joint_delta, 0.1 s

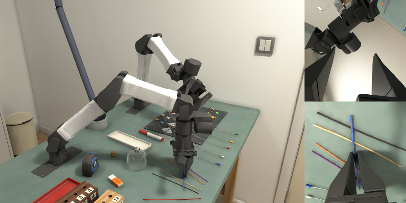R joints 22 50 58 71 92 -96, 525 -163 12, 2 -2 -100, -88 -48 -1, 11. L joints 21 10 116 -19 53 32, 463 18 177, 50 -84 -23, 56 51 -66, 75. Camera 768 -832 568, -45 81 -37, 88 48 0

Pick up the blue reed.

R500500500504501501493
